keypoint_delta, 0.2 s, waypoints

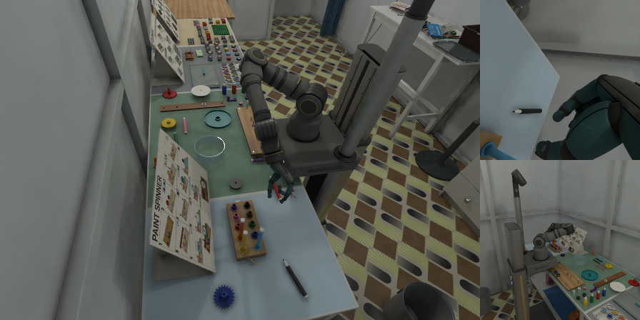R 150 680 458, -31 76 -57, 92 11 -37, 16, tips 12 19 104, 13 60 106, 6 36 62. Base. Camera 858, 4 74 67, 100 -5 0

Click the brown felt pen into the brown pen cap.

R520502514524518509536519520t500501500i500499500m500500499 B500500500
